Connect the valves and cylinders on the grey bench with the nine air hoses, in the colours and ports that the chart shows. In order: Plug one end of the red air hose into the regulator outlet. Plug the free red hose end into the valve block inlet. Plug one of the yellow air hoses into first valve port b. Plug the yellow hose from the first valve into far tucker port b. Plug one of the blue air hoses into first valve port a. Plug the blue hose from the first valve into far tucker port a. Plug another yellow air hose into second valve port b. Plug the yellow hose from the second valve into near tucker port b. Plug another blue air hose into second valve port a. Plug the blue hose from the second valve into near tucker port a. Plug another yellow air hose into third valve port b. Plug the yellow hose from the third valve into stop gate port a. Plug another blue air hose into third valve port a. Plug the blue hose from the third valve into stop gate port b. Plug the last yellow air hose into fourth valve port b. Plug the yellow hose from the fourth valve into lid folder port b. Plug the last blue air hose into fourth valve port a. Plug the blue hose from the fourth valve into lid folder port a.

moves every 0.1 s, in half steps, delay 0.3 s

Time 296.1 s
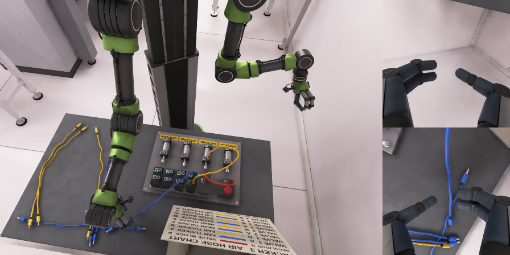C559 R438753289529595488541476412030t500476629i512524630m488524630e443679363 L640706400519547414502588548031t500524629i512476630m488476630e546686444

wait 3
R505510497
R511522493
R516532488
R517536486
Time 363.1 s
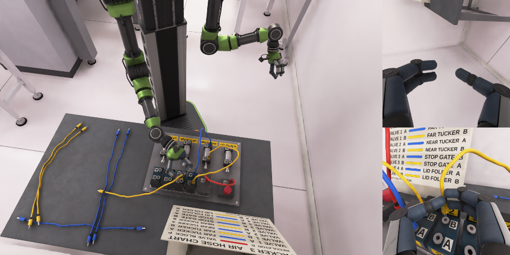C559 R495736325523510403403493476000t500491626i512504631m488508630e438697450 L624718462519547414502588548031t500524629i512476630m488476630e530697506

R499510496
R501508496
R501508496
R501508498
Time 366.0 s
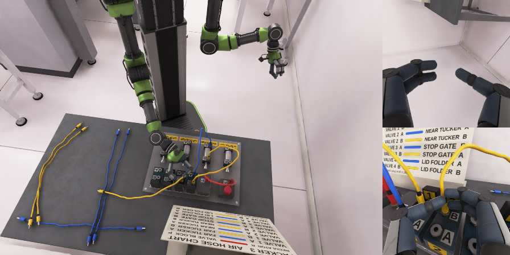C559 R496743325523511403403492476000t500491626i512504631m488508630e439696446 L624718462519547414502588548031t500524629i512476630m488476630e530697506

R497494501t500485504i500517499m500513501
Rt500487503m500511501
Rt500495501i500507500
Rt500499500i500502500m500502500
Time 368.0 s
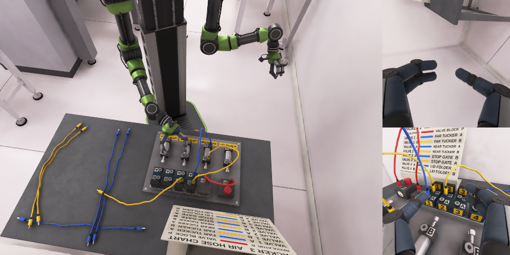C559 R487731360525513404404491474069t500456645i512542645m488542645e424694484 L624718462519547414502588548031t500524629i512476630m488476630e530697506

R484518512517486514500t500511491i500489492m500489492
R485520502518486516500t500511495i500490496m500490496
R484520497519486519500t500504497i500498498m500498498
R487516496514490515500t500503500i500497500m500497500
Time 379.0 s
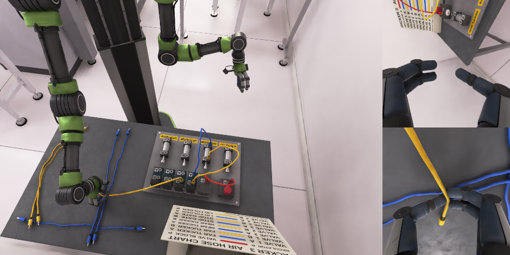C559 R403762311509599492472495404000t500492630i512510631m488510631e385672378 L571706427519547414502588548031t500524629i512476630m488476630e476686471

Rt500493500m500504500
Rt500493500i500504501m500504500
Rt500497500m500502500
Ri500501500
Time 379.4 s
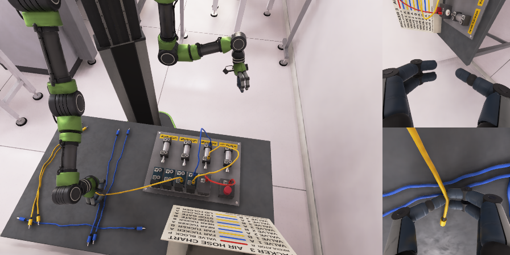C559 R401763312509599492474495404006t500488629i512511630m488511630e384672378 L571706427519547414502588548031t500524629i512476630m488476630e476686471

Rt500496500i500505500m500504500
Ri500505500m500505500
hold
hold
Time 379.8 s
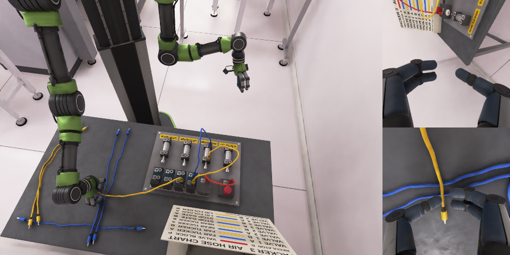C559 R401763312509599492474495404013t500484629i512514631m488514630e384672378 L571706427519547414502588548031t500524629i512476630m488476630e476686471

Rt500497500i500503500m500503500
Rm500503500
hold
hold
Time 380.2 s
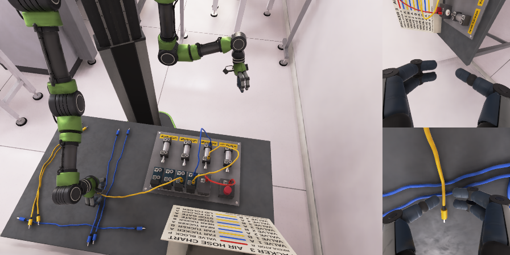C559 R401763312509599492474495404022t500480629i512519631m488519630e384672378 L571706427519547414502588548031t500524629i512476630m488476630e476686471

R497498501
R488500505505500506500
R477502507509500511500
R470504509512500514500
R468504509512498514500
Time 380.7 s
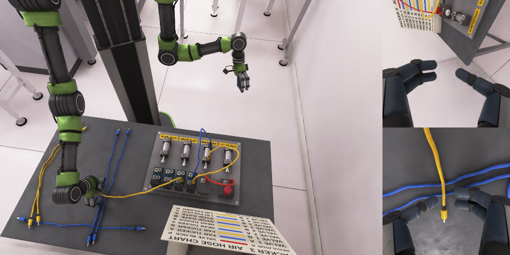C559 R400763312508599493474495404027t500478629i512521631m488522630e384672378 L571706427519547414502588548031t500524629i512476630m488476630e476686471

R477502507510498509500
R486500506
hold
hold
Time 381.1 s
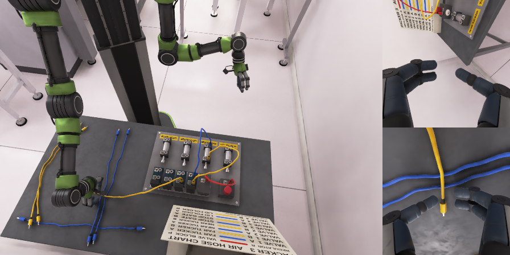C559 R395763313501600499475499403027t500478629i512521631m488522630e384669374 L571706427519547414502588548031t500524629i512476630m488476630e476686471

R499498502
hold
R499502502499504502500
R500508508499508502500
R498514512500510500500
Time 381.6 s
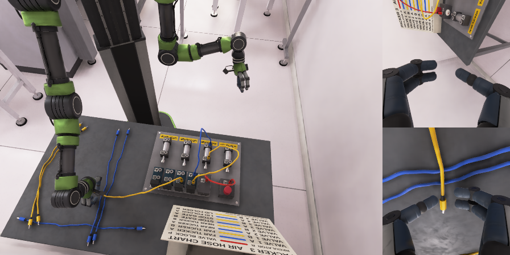C559 R395764313500600500475500403027t500478629i512521631m488522630e384668373 L571706427519547414502588548031t500524629i512476630m488476630e476686471

R498516514500512500500
R496514511498510499500
R498512508
R498510506
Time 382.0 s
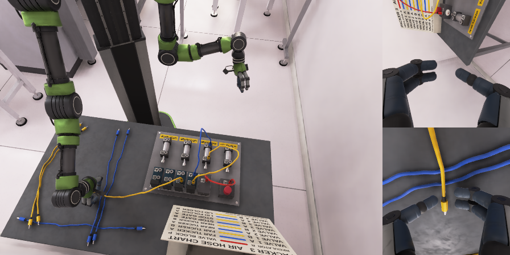C559 R395765315500600500471500404027t500478629i512521631m488522630e384669374 L571706427519547414502588548031t500524629i512476630m488476630e476686471

R499508502500502500500
R499506502
hold
Rt500504501i500495500m500495500
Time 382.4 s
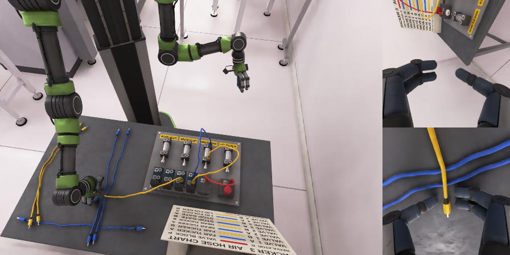C559 R394767315500600500468500405027t500478629i512521631m488522630e384669374 L571706427519547414502588548031t500524629i512476630m488476630e476686471

Rt500504501
Ri500495500m500495500
Rt500504501i500495500m500495500
Rt500504501i500495500m500495500
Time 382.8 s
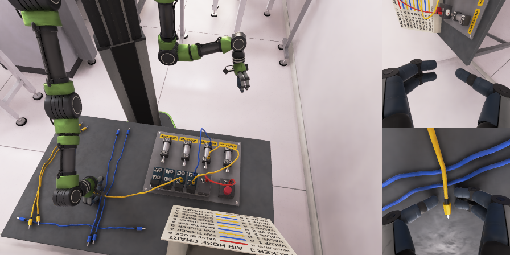C559 R395768316500600500467500406021t500480629i512518631m488519631e384669373 L571706427519547414502588548031t500524629i512476630m488476630e476686471

Rt500504501i500495500m500495500
Rt500504501i500495500m500495500
Rt500504501i500495500m500495500
Rt500504501i500495500m500495500
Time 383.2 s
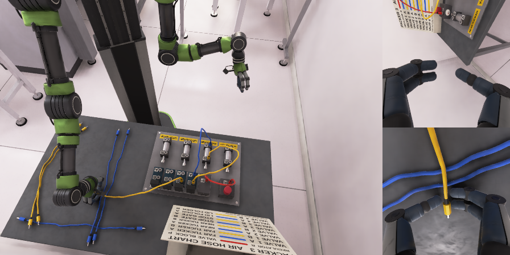C559 R395768315500600500467500406011t500485629i512513631m488513631e384669373 L571706427519547414502588548031t500524629i512476630m488476630e476686471

Rt500499501i500495500m500501500
Ri500494499m500501499
R497502501i500494499
Rt500499500i500494499
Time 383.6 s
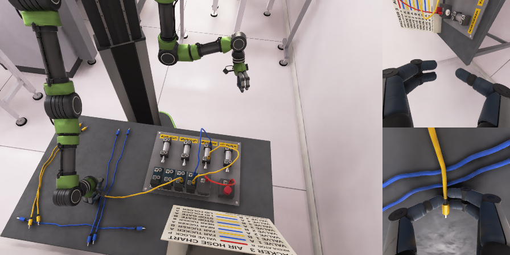C559 R395767315500600500467500406005t500488630i512509632m488511632e384669373 L571706427519547414502588548031t500524629i512476630m488476630e476686471

Ri500494499
Rt500503499i500497498m500497499
Rt500509495i500494495m500493496
R499498504t500515490i500490492m500488493
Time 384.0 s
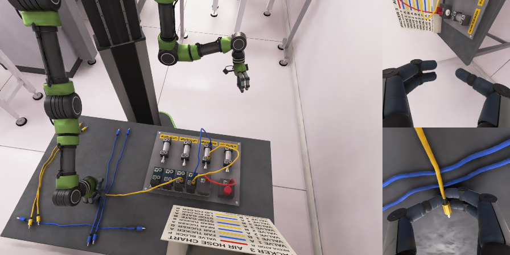C559 R394767315500600500467500406006t500486629i512505631m488512631e384669373 L571706427519547414502588548031t500524629i512476630m488476630e476686471

R499490504t500516489i500488492m500488493
R499474502t500514490
R499460502
R499450502498516499500t500513491
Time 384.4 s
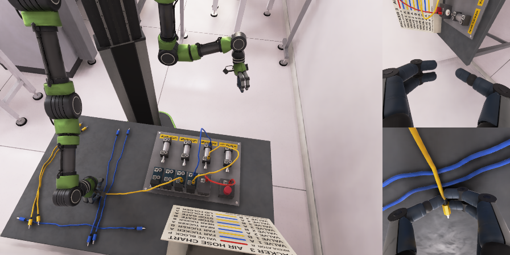C559 R394767315499600500467500406002t500488628i512504630m488510629e383669374 L571706427519547414502588548031t500524629i512476630m488476630e476686471

R499444502494546500500
R499452504494558500500
R499468504496546501500
hold
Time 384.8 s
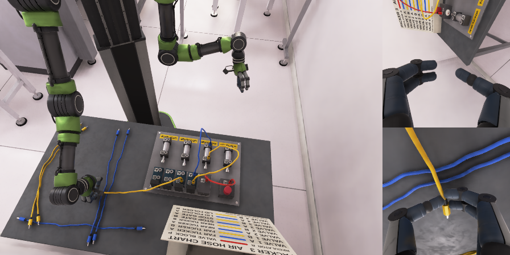C559 R394761315499600499460499408001t500489627i512504630m488510629e383673380 L571706427519547414502588548031t500524629i512476630m488476630e476686471

R499494502
hold
hold
hold
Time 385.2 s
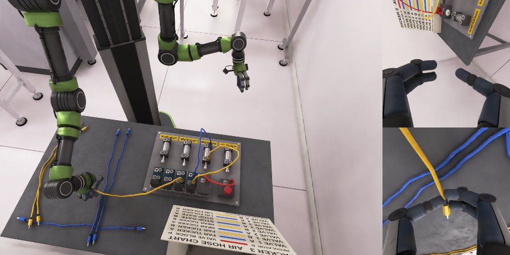C559 R394757315499600497443497418001t500489627i512504630m488510629e382676385 L570706427519547414502588548031t500524629i512476630m488476630e476686471

hold
hold
hold
hold
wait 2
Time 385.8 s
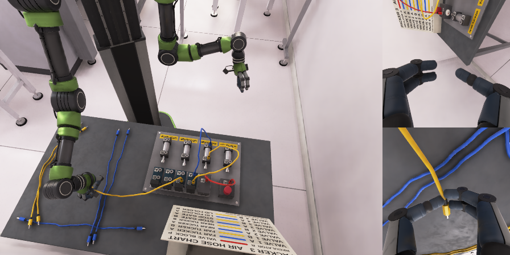C559 R394757315499600497443497418001t500489627i512504629m488510629e381676385 L571706427519547414502588548031t500524629i512476630m488476630e476686471

hold
hold
hold
hold
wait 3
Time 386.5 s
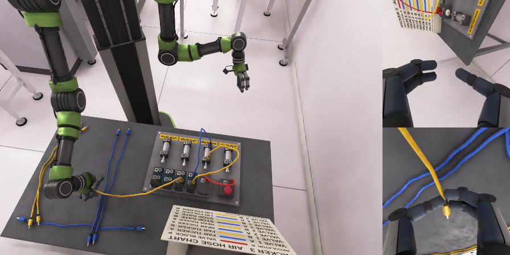C559 R394757315499600497443497418001t500489627i512504629m488510629e381676385 L571706427519547414502588548031t500524629i512476630m488476630e476686471

hold
hold
hold
hold
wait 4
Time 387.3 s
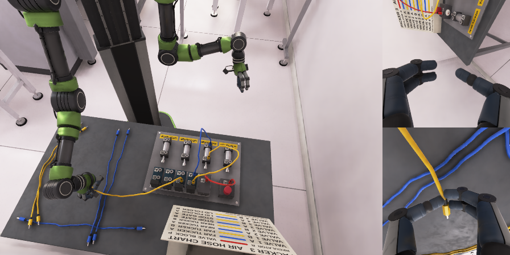C559 R394757315499600497443497418001t500489627i512504629m488510629e381676385 L571706427519547414502588548031t500524629i512476630m488476630e476686471

hold
hold
hold
hold
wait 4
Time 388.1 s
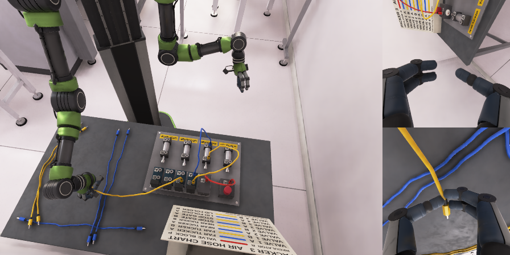C559 R394757315499600497443497418001t500489627i512504629m488510629e381676385 L571706427519547414502588548031t500524629i512476630m488476630e476686471

hold
hold
hold
hold
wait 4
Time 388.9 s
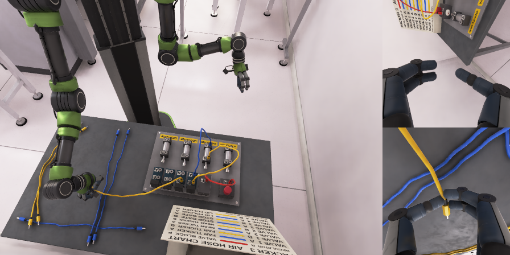C559 R394757315499600497443497418001t500489627i512503629m488510629e381676385 L571706427519547414502588548031t500524629i512476630m488476630e476686471

hold
hold
hold
hold
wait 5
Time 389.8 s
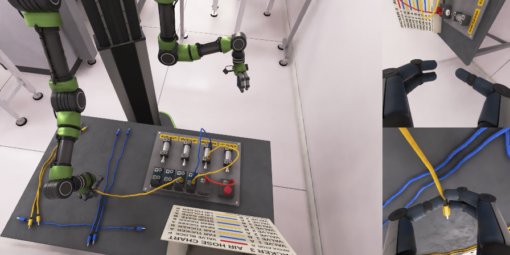C559 R394757315499600497443497418001t500489627i512503629m488510629e381676385 L571706427519547414502588548031t500524629i512476630m488476630e476686471

hold
Ri500490494
hold
hold
hold
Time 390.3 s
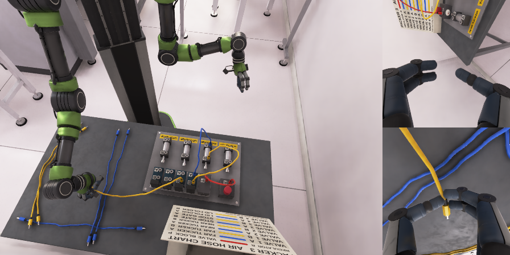C559 R394757315499600497443497418001t500489627i512503629m488510629e381676385 L571706427519547414502588548031t500524629i512476630m488476630e476686471

hold
hold
hold
hold
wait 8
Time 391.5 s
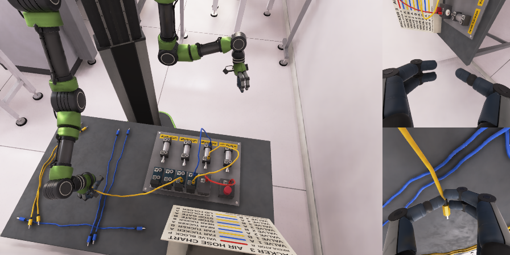C559 R394757315499600497443497418001t500489627i512503629m488510629e381676385 L571706427519547414502588548031t500524629i512476630m488476630e476686471

hold
R514476509486508498500
R526448517473514494500
R539412531461520492500
R539386542457522489500t500513492
R537370549460520487500
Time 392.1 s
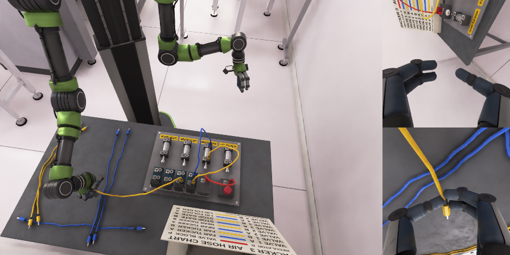C559 R395755315499600494441495419001t500489627i512503629m488510629e382678391 L571706427519547414502587548031t500524629i512476630m488476630e476686471

R531364554462518488500
R527362555466516487500
R523362555468514488500
R520362557468514488500
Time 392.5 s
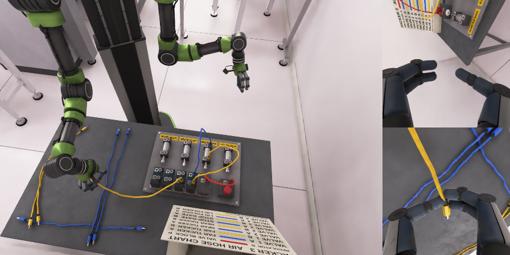C559 R402738321503596472432481429001t500489627i512503629m488510629e381685412 L571706427519547414502588548031t500524629i512476630m488476630e476686471

R519364558467514485500
R521368559463516484500
R523374560460516481500
R527396555452518479500
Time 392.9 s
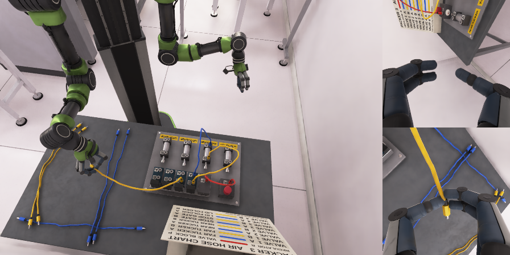C559 R405716329505589455425474440001t500489627i512503629m488510629e380686428 L571706427519547414502588548031t500524629i512476630m488476630e476686471

R527422548447520475500
R523450541443522474500
R516468534445522474500
R507482523460516481500
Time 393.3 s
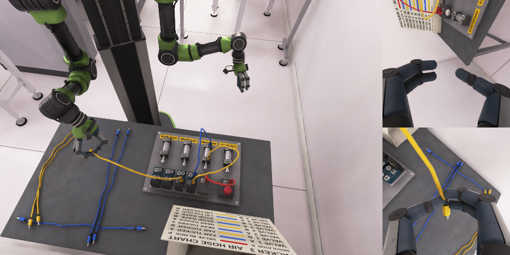C559 R410696337509576435417470454001t500489627i512503629m488510629e377684446 L571706427519547414502588548031t500524629i512476630m488476630e476686471

hold
hold
hold
R500502500498500499500
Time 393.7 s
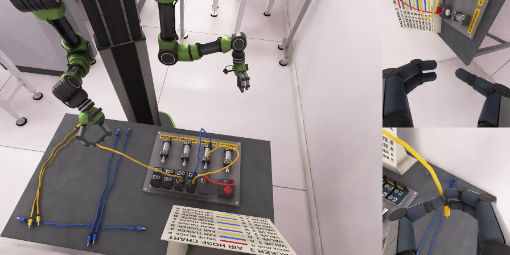C559 R413690342509555417409471471001t500489627i512504630m488510629e370678464 L571706427519547414502588548031t500524629i512476630m488476630e476686471

hold
hold
hold
R497498501
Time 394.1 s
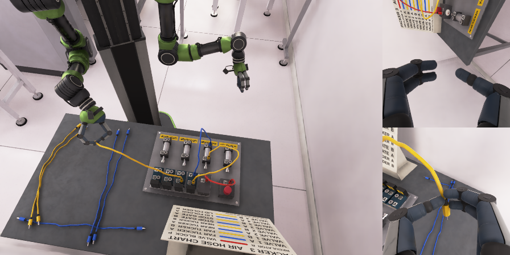C559 R413690342509552415408471473001t500489627i512504630m488510629e370678465 L571706427519547414502588548031t500524629i512476630m488476630e476686471

hold
hold
Ri500489493 B500501500
B500506500
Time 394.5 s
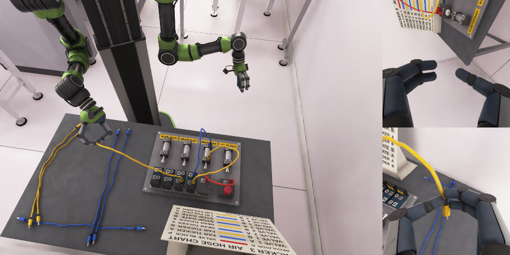C559 R413690342509552415408471473001t500489627i512504630m488510629e370678465 L571706427519547414502588548031t500524629i512476630m488476630e476686471

B501514500
B501524500
B501532500
B501539501
B501546501
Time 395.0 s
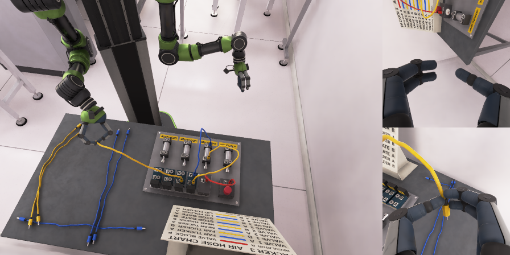C559 R415691343509552415408471473001t500489627i512504630m488510629e374678467 L573706428519547414503587548031t500524629i512476630m488476630e481686473

B502552501
B502557500
B502561501
B502565501
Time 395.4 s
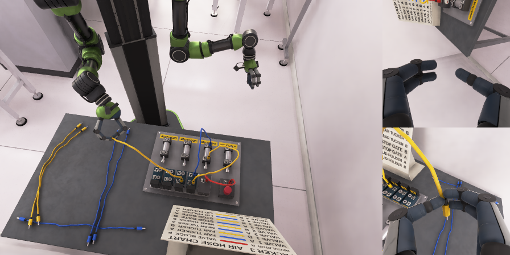C559 R432690349509552415408471472001t500489627i512504630m488510629e391678473 L589706434519547414502588548031t500524629i512476630m488476630e498686480

B502567501
B502569500
B502569501
B503568501
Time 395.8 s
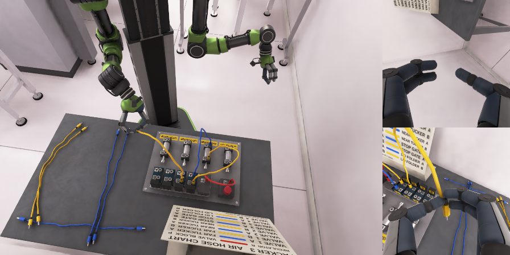C559 R455690358509552415408471472001t500489627i512504630m488510629e416678483 L613706444519547414502588548031t500524629i512476630m488476630e522686490

B503566501
B502564500
B502560501
B502555501
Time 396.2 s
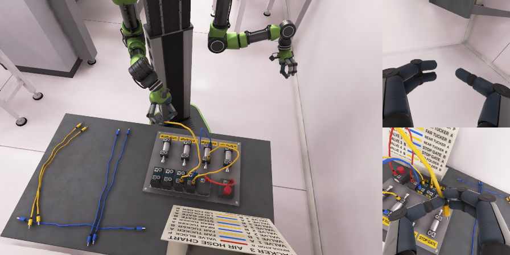C559 R482690369509552415409471472001t500489627i512504630m488510629e442678493 L640706455519547414502588548031t500524629i512476630m488476630e548686500

B502549501
B501542500
B501535500
B501528500
